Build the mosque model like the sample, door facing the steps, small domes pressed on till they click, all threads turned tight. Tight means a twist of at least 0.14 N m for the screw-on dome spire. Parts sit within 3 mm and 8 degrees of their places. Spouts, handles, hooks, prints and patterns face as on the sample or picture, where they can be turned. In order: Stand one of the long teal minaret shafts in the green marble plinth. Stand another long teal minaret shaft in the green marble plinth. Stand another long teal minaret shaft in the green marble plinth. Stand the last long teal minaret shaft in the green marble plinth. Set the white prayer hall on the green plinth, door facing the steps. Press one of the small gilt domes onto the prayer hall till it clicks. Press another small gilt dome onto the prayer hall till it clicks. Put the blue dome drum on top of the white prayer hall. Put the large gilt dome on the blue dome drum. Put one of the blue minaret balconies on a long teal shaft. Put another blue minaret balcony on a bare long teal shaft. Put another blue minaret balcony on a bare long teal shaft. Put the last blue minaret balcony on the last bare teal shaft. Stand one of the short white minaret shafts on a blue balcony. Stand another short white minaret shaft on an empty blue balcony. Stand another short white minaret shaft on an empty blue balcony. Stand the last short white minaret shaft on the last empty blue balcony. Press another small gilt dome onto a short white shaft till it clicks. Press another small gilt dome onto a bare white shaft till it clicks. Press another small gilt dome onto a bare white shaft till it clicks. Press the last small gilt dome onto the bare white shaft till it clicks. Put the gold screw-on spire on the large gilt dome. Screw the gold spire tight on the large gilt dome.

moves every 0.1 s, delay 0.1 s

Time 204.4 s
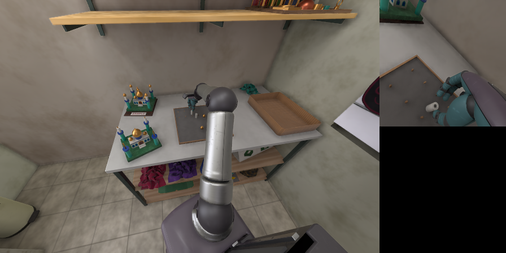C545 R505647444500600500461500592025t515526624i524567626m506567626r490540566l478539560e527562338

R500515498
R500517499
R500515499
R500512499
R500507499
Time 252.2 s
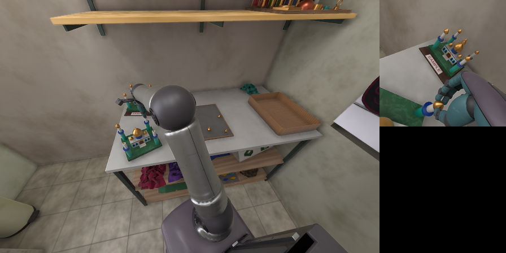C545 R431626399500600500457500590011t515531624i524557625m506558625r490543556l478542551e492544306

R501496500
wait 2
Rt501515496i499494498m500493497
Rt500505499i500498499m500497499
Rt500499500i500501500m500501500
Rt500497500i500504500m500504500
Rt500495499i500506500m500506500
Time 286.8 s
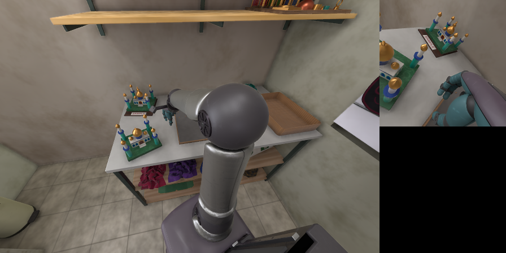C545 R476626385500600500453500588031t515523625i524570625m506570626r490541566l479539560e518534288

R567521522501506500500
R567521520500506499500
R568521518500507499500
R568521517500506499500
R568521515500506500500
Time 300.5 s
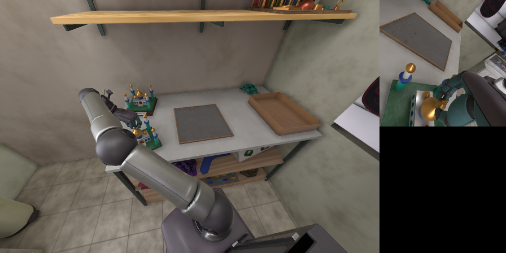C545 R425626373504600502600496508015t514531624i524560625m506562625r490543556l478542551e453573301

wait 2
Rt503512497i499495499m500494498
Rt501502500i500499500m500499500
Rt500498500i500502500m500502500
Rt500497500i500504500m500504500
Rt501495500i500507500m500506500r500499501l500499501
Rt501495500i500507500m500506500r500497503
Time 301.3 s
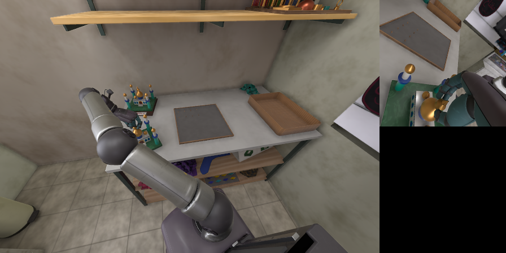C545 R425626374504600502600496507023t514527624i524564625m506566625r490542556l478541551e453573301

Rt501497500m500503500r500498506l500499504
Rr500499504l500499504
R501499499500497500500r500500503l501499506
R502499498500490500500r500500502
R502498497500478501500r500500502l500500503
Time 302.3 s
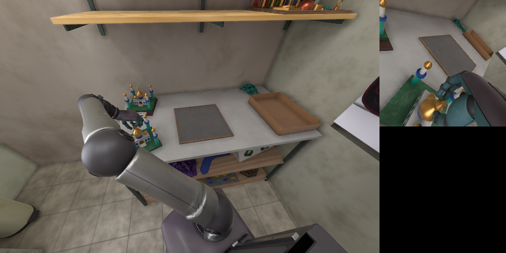C545 R425625373501600503571497570029t515525624i524569625m506569625r490540565l478539559e464555284

R501500498501432500500
R501500499501432500500
R501500498501433500500
R501499498501437500500
R501498499501442501500
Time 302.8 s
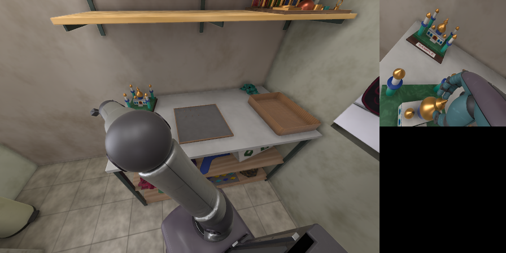C545 R425626373499600502488498599029t515525624i524569625m506569625r490540566l478539559e486541284

R501497500501447501500
R502497501501450501500
R502497501501452501500
R502497501500452502500
R502496501500450502500
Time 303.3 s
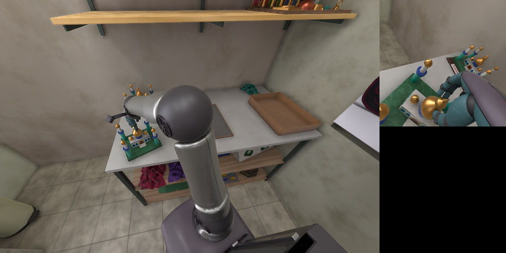C545 R425626373499600501427498568029t515525624i524569625m506569625r490540566l478539559e502538296

R501496501500447502500
R501496501500442502500
R500496501499437503500
R501497502499434503500
R501497502498432502500
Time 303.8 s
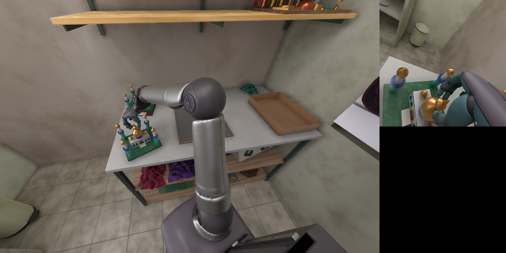C545 R424626372499600499400499505029t515525624i524569625m506569625r490540566l478539559e510543312

R502498502499432502500e482548560
R502498501499436501500
R503499501499447501500
R503499500499462500500
R503499500499478500500
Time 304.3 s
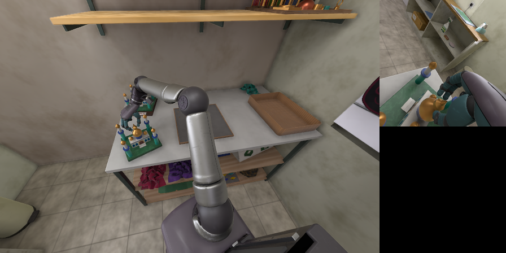C545 R424625373498600498431497428029t515525624i524569625m506569625r490540566l478539559e504559334

hold
hold
hold
hold
Rt500504500i500496500m500495500
hold
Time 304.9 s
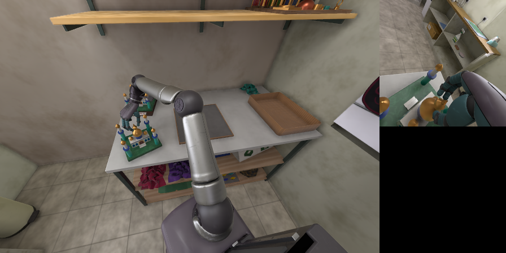C545 R425625373499600497441497419029t515525624i524569625m506569625r490540566l478539559e501564337

Ri500496500m500495499
Rt500503500i500496500m500494499
Rt500503500i500496500m500495500
Rt500504500i500496500m500501500
Rt500499500i500496500
Rt500501500i499500500m500498499
Rt500509498i499496499m500493499r500500499l501500499
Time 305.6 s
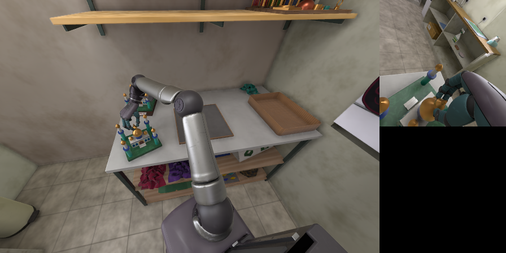C545 R425625373499600497441497419018t515529624i524562626m506563625r490540566l478539559e501564337

Rt501515496i499494498m500491498r500500497l501500497
R501501500500502500500i499494498
R501504500500509500500t501515496i499494498m499492497r500500497
R501506499500520500500t501515495r500500497l500500498
R501505499500537500500t501516494i498493497m499491496l500500498
R501505499500552500500t501519494i498492497m500491496r500500497l500501498
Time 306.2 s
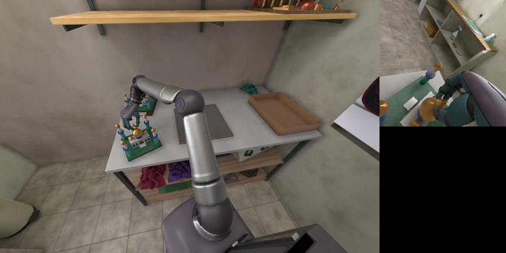C545 R425626373498600497432497427015t515531624i524560625m506561625r490540561l479540556e504560335

R501505500500563500500t502520493i498492497m500490496r500500497l500501498
R502504500500567500500l500501498
R502504500500569500500r500501498l500501498
R502504500500568500500t501520493l500501498
R502504500500563500500
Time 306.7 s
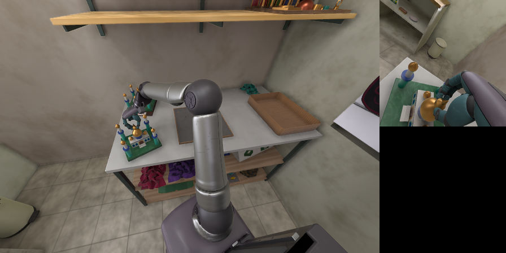C545 R424626373497600498400497493015t516531624i523560624m506561625r490540558l479541553e510546319

R502505500500558500500r499501499
R502505500501554501500
R502504499501550501500
R502504499501548501500r500501499
R502504499500548500500
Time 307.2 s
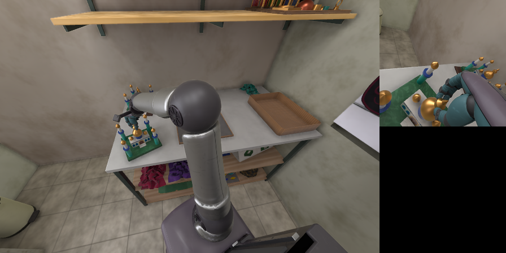C545 R424626373497600501430497571014t516531624i523560625m506561625r490541557l478542551e500538294

R502504499500549500500
R502504500500552499500
R502504500501557499500
R502504500501563499500
R502503500501567499500
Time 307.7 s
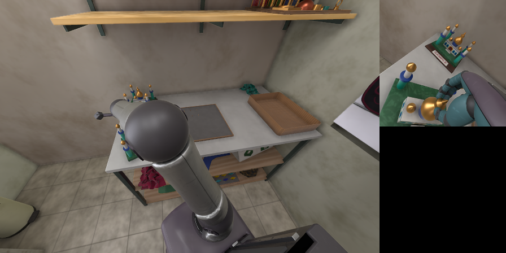C545 R424626373497600501483498599014t516531623i523561625m506561625r490542556l478542551e487540284

R502503500501568499500
R502503500501569498500
R502503499500569498500
R502504499500569499500t500520494i499492498r500501499
R502503499500567499500
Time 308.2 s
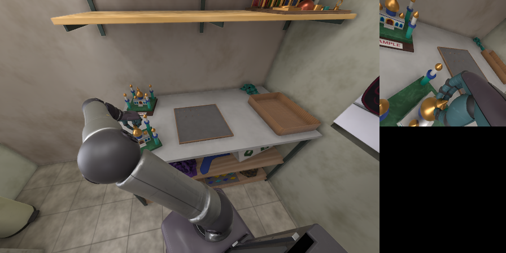C545 R425626374501600503575497566015t515531624i523560624m506561625r490542556l478542551e459560286

R502501498499555499500
R502499498499541499500
R502499498499525500500
R502499498
hold
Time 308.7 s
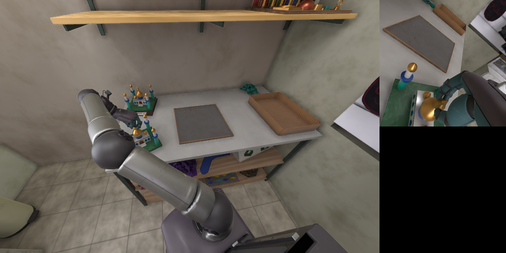C545 R425626373503600502599497512015t514531624i524560625m506561625r490543556l478542551e453572298

hold
hold
R502499499500500500500
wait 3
Rt502517495i499494498m500491496
Rt501507498i500497499m500496498
Rt500499500i500501500m500501500
Rt500497500i500503500m500503500
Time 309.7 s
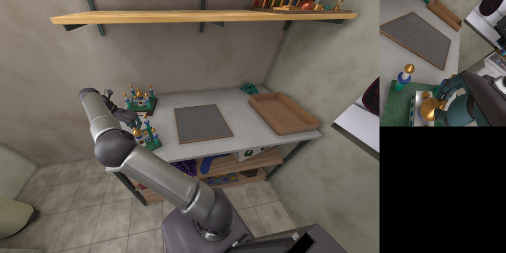C545 R425625373503600502600497507017t515529624i524560625m506562625r490543556l478542551e453573299

Rt500496500i500505500m500505500
Rt500495500i500508500m500507500r500499504l500499501
Rm500505500l501498505
Rt500499500r500498507l500499504
Rl500499503
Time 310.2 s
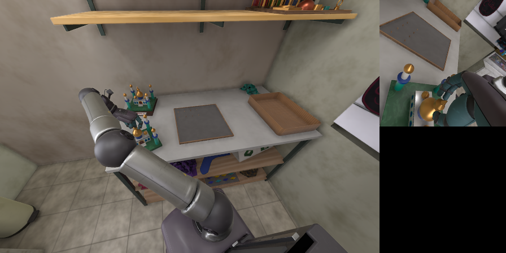C545 R425625373503600502600497507030t515524624i524569625m506569625r490541560l479540555e453573299

R501500500500494500500r500500503l500500502
R501500499500485500500r500500502
R501499498500469500500r500500502l500500502
R501499498500453500500
R502498499500441500500r500500502l500500502
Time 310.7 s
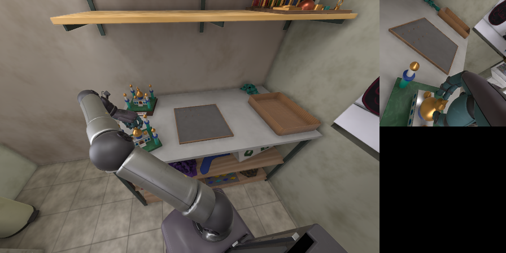C545 R425626373503600502596497526029t515525624i524569625m506569625r490541564l478540557e453570295

R502499499500435500500
R502499499500432500500l501500501
R501499498501432500500
R501500498501431500500l501499501
R501500498501432500500
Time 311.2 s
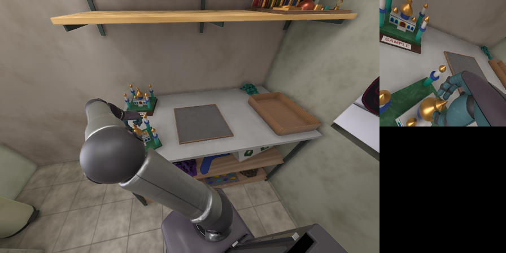C545 R425626373500600503532498595029t515525624i524569625m506569625r490541566l479539559e473547280

R501499498501435501500
R502498499501440501500
R502498499501445501500
R502497500501449501500
R502497501501451501500
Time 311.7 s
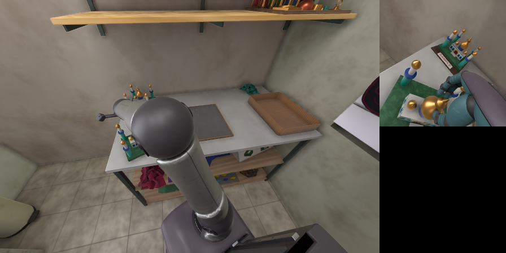C545 R425627372499600501452499588029t515525624i524569625m506569625r490541566l479539560e494538289

R502496502501452502500
R502496502501451502500
R502496501500449502500
R501496501500445502500
R501497501499439502500
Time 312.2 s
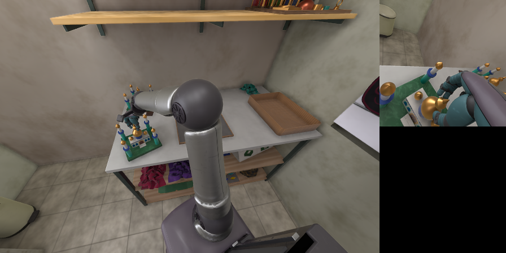C545 R425626372499600500408499538029t515525624i524569625m506569625r490541566l479539560e507540305

R500496501499435503500
R501497502499433503500
R502497502499432502500
R503498502499432501500
R503499501499441501500
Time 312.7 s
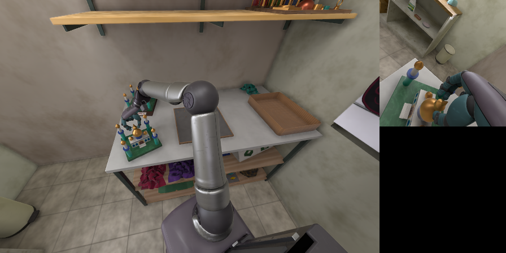C545 R424626372498600499409498459029t515525624i524569625m506569625r490541566l479539560e509550324

R502499501498454500500
R503499500498471500500
R502499500499485500500
hold
R501499499500498500500
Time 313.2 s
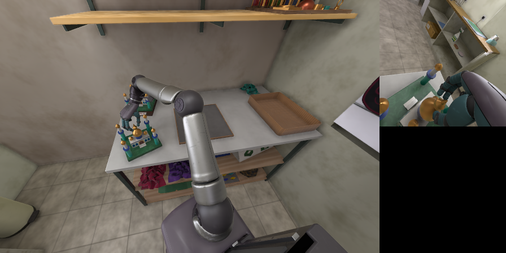C545 R425626373499600496440496420029t515525624i524569625m506569625r490541566l479539560e501564337

hold
hold
Rt500505500i500496500m500495500
hold
Rt500505500i500496500m500495500
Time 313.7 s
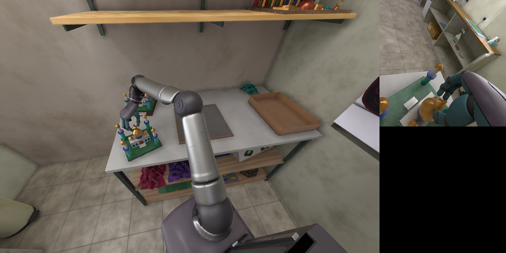C545 R425626373499600496441497419023t515528624i524566625m506565625r490541566l479539560e500565337

Rt500502500i500496500m500495500
Rt500499500i500496500m500495500
Ri500496500m500495500
Ri500496500m500500499
Ri500495500m500501499
R502500500i500495500
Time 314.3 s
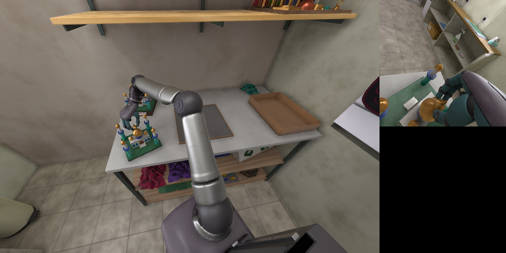C545 R424625373499600496441497419019t515527625i524561625m506562625r490541566l479539560e500565338

Rt501507499i499498499m500495499l500500499
Rt501513497i498496498m500492498r500500497l500500498
Rt501515496i498495497l501500497
R501500500500502500500t501515496i498493497m499492497r500500497
R501503500500509500500t501514496r500500497l501501497
R501505500500520500500r500500497
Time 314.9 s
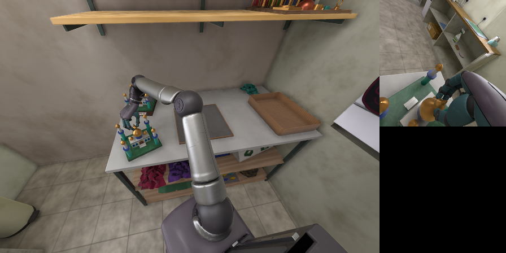C545 R425626373499600496440497420016t515530624i523560625m506561625r490541563l479539557e501564337

R501505500500538500500t501515495i499492497m500491496r500500497l500500498
R501505500500553500500t501517494i499491497r500500497l500500498e525458462
R502504500500563500500t501520494i499490497m500490496l500500498
R502504500500567500500i498491497r500501497l500501498
R502504500500568500500l500501498
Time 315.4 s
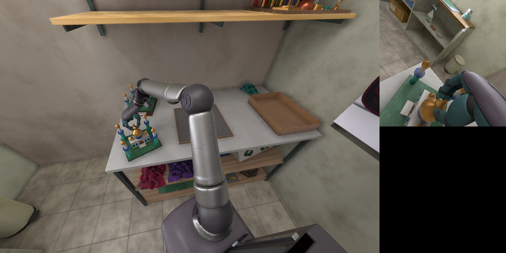C545 R424626373498600497406497466015t515530624i524559625m506560625r491540559l479540553e509549323

R502504500500567500500t502520493
R503504500501563500500r499501499l500501499
R503504499501559500500
R503504499501554500500
R502504499500550501500r500501499
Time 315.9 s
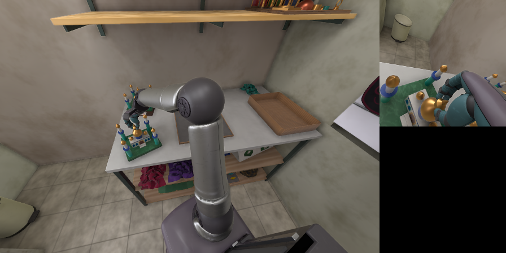C545 R424626373497600500413498550015t514530624i523559625m506560625r490542557l478541551e504539301

R502504499500547501500
R502504499500547500500
R502504499500549500500
R502504499501552499500
R502503499501558499500
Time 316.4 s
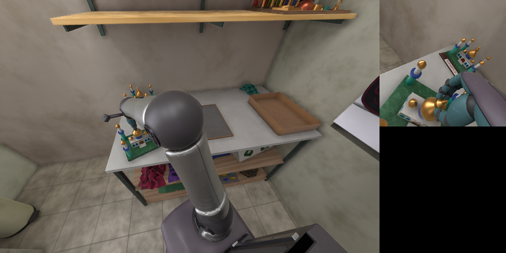C545 R424626373497600501455498590015t514530623i523560625m506560625r490543556l478541551e493538288

R502503499501563499500
R502503499501567499500
R502503499501568499500
R502503499501569499500
R501503498500569499500t501520494i499492498m500489496l500501500
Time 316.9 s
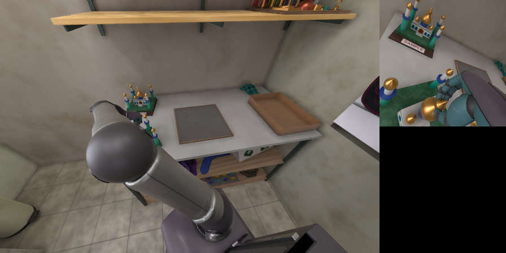C545 R424626374499600503545498589015t515530624i523559625m506560625r490543556l478541551e467552281

R501503498500569499500
R501503498499566499500
R501501498499555499500
R501499498499541499500
R501498498499525499500
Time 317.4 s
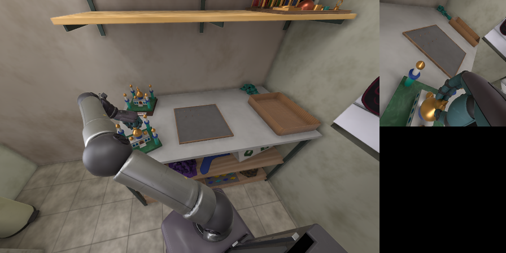C545 R425626374503600503597497523015t513530624i524558625m507560625r490543556l478542551e453571296

Rt504520493i498494497m498488494
R501499498
Rt503514497i499496499m499491496
Rt501514496
Rt500516495i499493498m500490496
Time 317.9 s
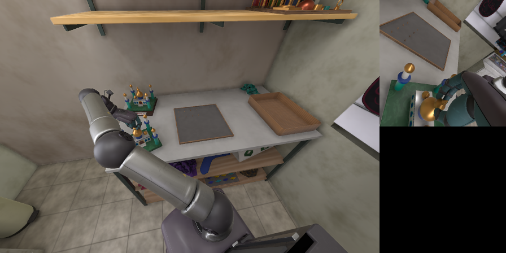C545 R425626373504600502600496507015t515530624i524560625m505560625r490543556l478542551e452574299

Rt500509498i499496499m500495498
Rt500500499i500500499m499500500
Rt500498500i500503500m500502500
Rt500496500i500504500m500504500
Rt500495500i500507500m500507500r500499502l500499501
Ri500506500m500507500r500499504l501498505
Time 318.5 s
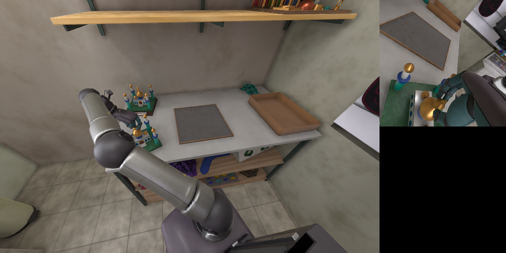C545 R425626373504600501600496507022t515527624i524563625m505563625r490543556l478542551e452574299

Rt500499500m501504500l500499503
Rr500499506l501498505
R501499500500496501500l500499504
R502499499500489501500r500499505
R502499499500475501500r500500502
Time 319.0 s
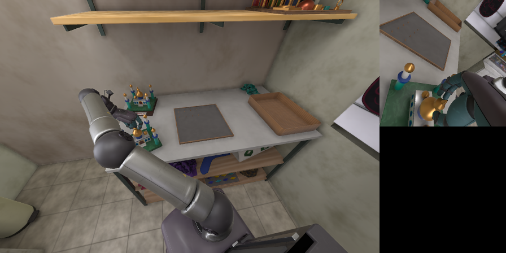C545 R425626373503600501599497511029t515525624i524569625m506568625r490541564l478539558e452573298

R502499499500458500500r500500502l501500501
R502499499501444500500l501500501
R502499499501436500500
R502499499501433500500
R502499499501432500500
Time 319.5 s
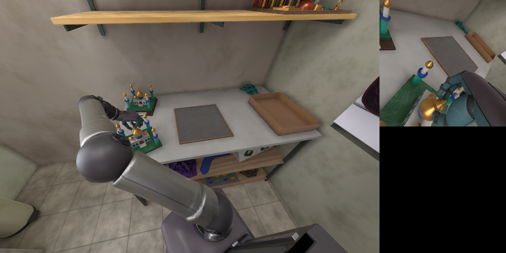C545 R425626373501600503575497566029t515525624i524569625m506568625r490541566l479539559e459560285

R501500498501431500500
R501500498500431500500
R501499498501434500500
R501499499501439501500
R501498499501443501500
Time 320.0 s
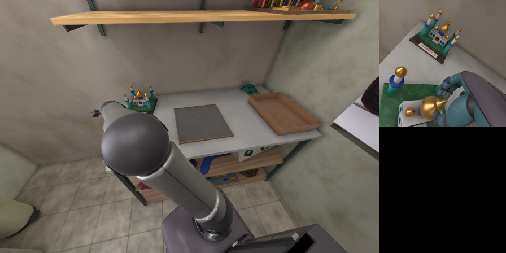C545 R425626373499600502493498600029t515525624i524569625m506568625r490541566l479539559e481543281

R502497500501448501500
R502496501501451501500
R502496501501453502500
R502497501501452502500
R502496501501451502500
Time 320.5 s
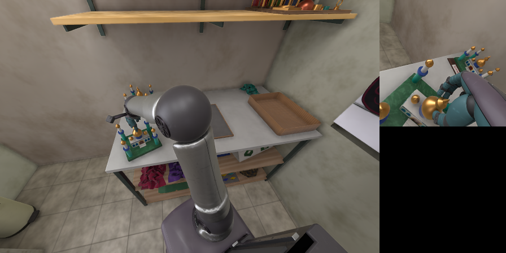C545 R425627372498600500425498567029t515525624i524569625m506568625r490541566l479539559e502538296

R501496501500447502500
R501496501500442502500e518519554
R501497502499437502500e511527559
R501497501499433502500
R501497501499432502500
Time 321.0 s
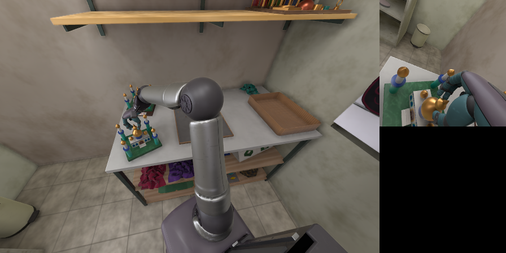C545 R424626372499600499400499503029t515525624i524569625m506568625r490541566l479539559e508543312

R502498501499431502500
R503499501498437501500
R503499501498449501500
R503499501499464500500
R503499501499479500500
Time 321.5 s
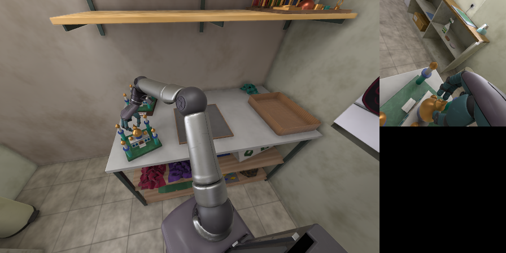C545 R424626372499600497434497425029t515525624i524569625m506568625r490541566l479539559e501562335

hold
hold
hold
hold
Rt500503500i500496500m500497500
Rt500504500i500495500m500495500
